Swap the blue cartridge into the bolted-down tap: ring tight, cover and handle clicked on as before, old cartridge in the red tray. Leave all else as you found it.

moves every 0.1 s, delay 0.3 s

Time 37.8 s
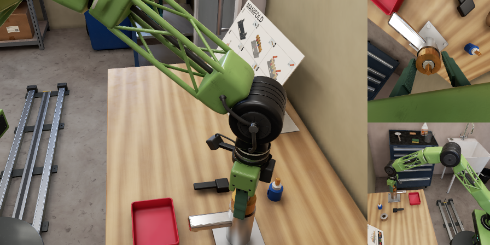C540 R532658370500600500546500589058e436538402

R500500500500541500500
R500500500500542500500
R500501500500542500500
R500500500500541500500
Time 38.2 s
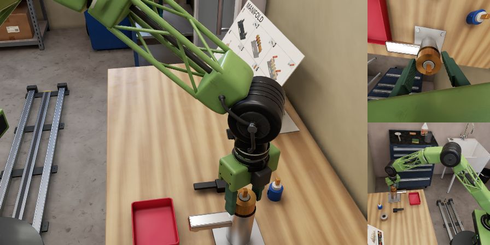C540 R531658370500600500589500545058e436537402

R501500500500541500500
R500500500500532500500
R500500500500516500500
hold
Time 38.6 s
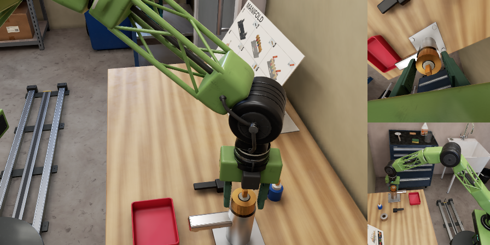C540 R532658370500600500599500484058e436538402

hold
hold
R500500500500500500460
R500500500500500500460
R500500500500499500460
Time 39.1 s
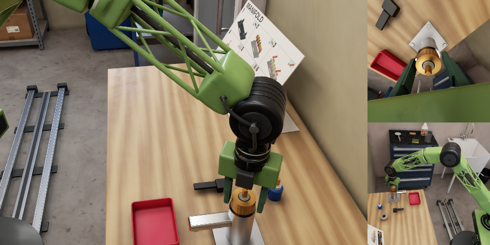C540 R532658370500600500593500463058e436538402

R500500500500499499460
R500500500500500499490
R500500500500500500490
R500500500500491500490
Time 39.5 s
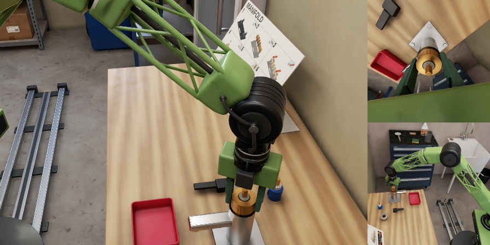C540 R531658370500600500593500463049e436538402

R500499500500475500500
R500499500500464500500
R501499500500460500500
R501499499500459500500
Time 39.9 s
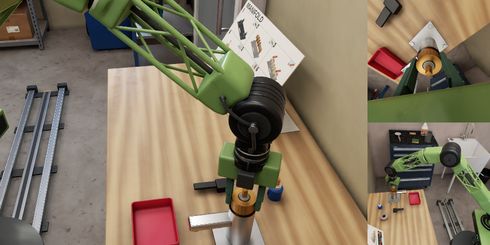C540 R531658370500600500596500473049e436538402

R501499499500458500500
R501499500500458500500
R501499500500459500500
R501499500500459500500
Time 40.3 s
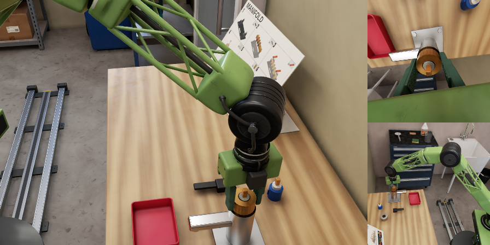C540 R531658370500600500595500532049e436538402

R501499500500458500500
R501499500500458500500
R501499500500459500500
R501499500500459500500
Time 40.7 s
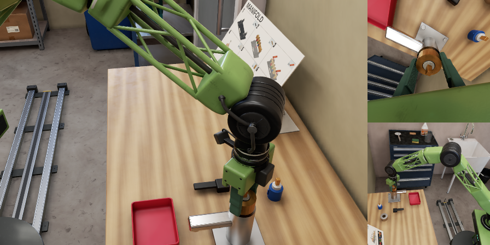C540 R531658370500600500558500582049e436538402

R501498500500458500500
R501498500500458501500
R501498500500458501500
R501498500500458500500
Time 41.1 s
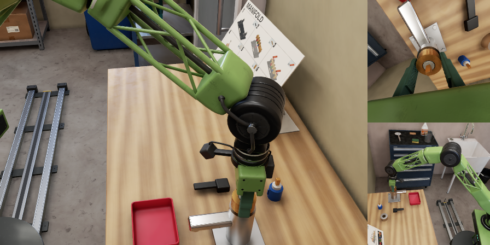C540 R531658370500600500499500600049e436537401

R501498500500459500500
R501498501500459500500
R501498501500458500500
R501498501500458500500
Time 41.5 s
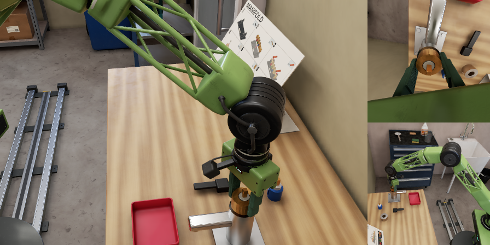C540 R531658370500600500440500580049e436538401

R501498501500459500500
R501498501500459500500
R501498501499458500500
R501498501499458500500
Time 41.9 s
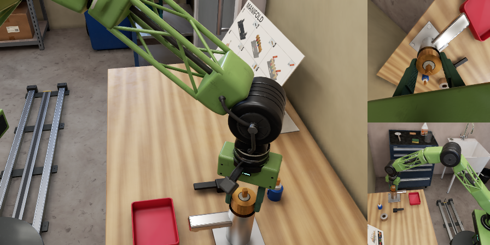C540 R531658370500600500405500530049e436538401

R500498501500458500500
R500497501500459500500
R500497501499459500500
R500497501500460500500
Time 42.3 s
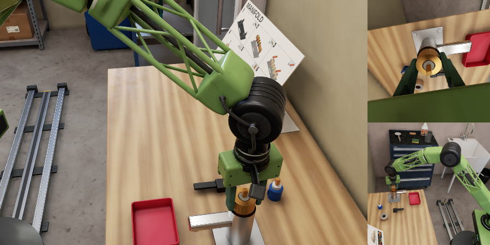C540 R531658370500600500405500468049e436538401

R500497501500469500500
R500497501499485500500
hold
hold
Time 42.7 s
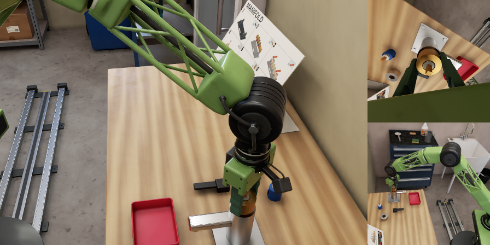C540 R532658370500600500439500421049e436538401

R500500500500500500500
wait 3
R500500501500500500510
R500500501500500500509
R500500500
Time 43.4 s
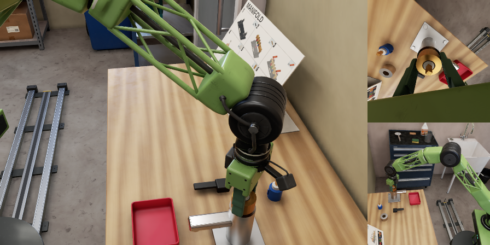C540 R532658370500600500446500416049e436538401

hold
R500500499500502500500
R500499500500514500500
R500498500500528500500
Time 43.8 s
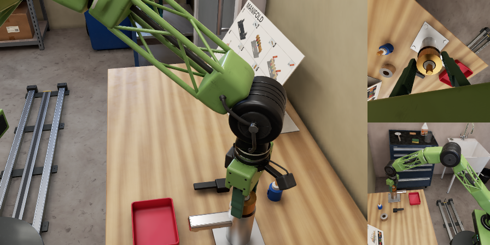C540 R532658370500600500446500416058e436538401

R500498500500536500500
R500499500500540500500
R500500500500541500500
R500500500500541500500
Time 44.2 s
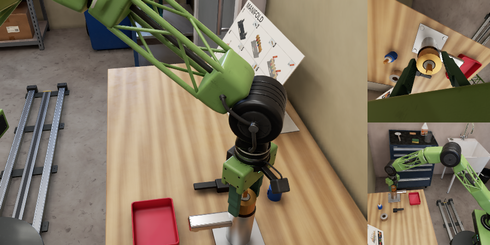C540 R532657370500600500425500434058e436538401

R500501500500542500500
R500501500500542500500
R500500500500541500500
R500500500500541500500
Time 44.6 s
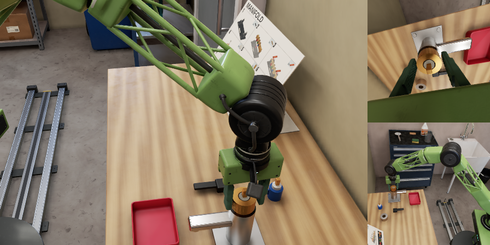C540 R532657370500600500401500490058e436537401

R500500500500542500500
R500500500500542500500
R500500500500541500500
R500500500500541500500
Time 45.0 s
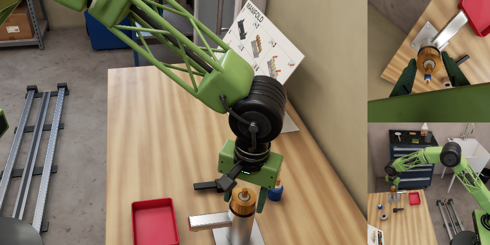C540 R532657370500600500414500550058e436538401

R500500500500542500500
R500500500500542500500
R500500500500541500500
R500501500500541500500
